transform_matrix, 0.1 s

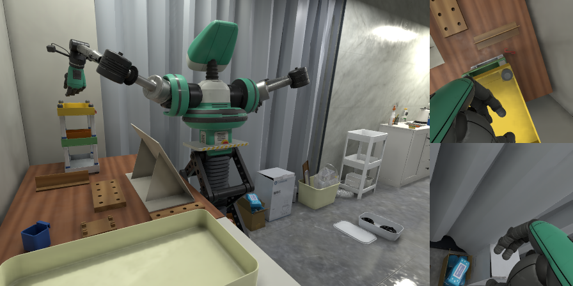R 303 -524 296, 1 0 -100, 91 -41 1, 36, tips 15 21 124, 24 73 126, 6 73 126, -10 40 66, -21 39 60. L 314 627 415, 79 31 -53, 54 8 84, 13, tips 15 -27 124, 15 -67 126, 6 -43 74, -10 -40 66, -22 -39 60. Base. Camera -1011 601 479, 83 -50 -25, -51 -86 4
right matrix: 0.410 0.912 0.010 0.303 0.912 -0.409 -0.004 -0.524 0.000 0.011 -1.000 0.296; gripper: 0.036; thumb: 0.015 0.021 0.124; index: 0.024 0.073 0.126; middle: 0.006 0.073 0.126; ring: -0.010 0.040 0.066; little: -0.021 0.039 0.060
left matrix: -0.304 0.535 0.788 0.314 0.946 0.076 0.314 0.627 0.108 0.841 -0.530 0.415; gripper: 0.013; thumb: 0.015 -0.027 0.124; index: 0.015 -0.067 0.126; middle: 0.006 -0.043 0.074; ring: -0.010 -0.040 0.066; little: -0.022 -0.039 0.060
base: 0.000 0.000 0.000

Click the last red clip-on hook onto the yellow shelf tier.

right matrix: 0.410 0.912 0.010 0.303 0.912 -0.410 -0.005 -0.524 0.000 0.011 -1.000 0.296; thumb: 0.015 0.022 0.124; ring: -0.010 0.040 0.065
left matrix: -0.451 0.480 0.752 0.291 0.892 0.225 0.392 0.652 0.019 0.848 -0.529 0.415; ring: -0.010 -0.040 0.065; little: -0.021 -0.039 0.059
